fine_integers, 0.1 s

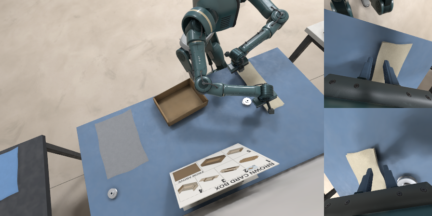R 551 -206 818, 16 34 -93, -41 -83 -37, 28. L 319 -94 819, 15 33 -93, 41 83 37, 28. Base. Camera 484 -865 1776, -36 24 -90, 74 67 -11
55127,-20572,81805,-26945,6229,-1221,2824,31949,-9365,81925,6817,29353,5624,2827,0,0,0

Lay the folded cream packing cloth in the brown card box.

54783,-21190,82922,-27083,6211,-1135,2824,31988,-9733,83000,7313,29336,5422,2827,-13,-11,-1
